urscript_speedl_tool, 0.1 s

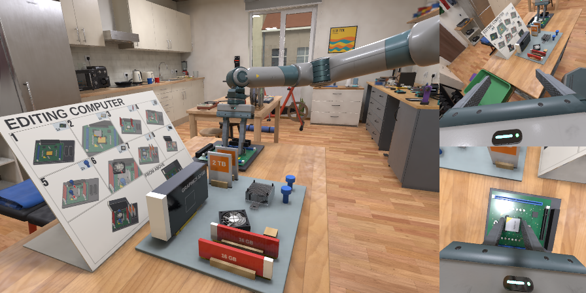R 38 300 829, -10 97 -24, -92 1 40, 48. L -3 8 -3, -36 62 70, 93 19 30, 128. Base. Camera 337, -1 32 95, 100 3 0

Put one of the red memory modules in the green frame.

speedl(in_tool([0.009, -0.001, -0.029, 0.00, 0.00, 0.00]), a=5) # right
rq_move(160) # right
speedl(in_tool([0.000, 0.000, 0.000, 0.00, 0.00, 0.00]), a=5) # left
rq_move(0) # left
set_base([0.000, 0.000, 0.00])
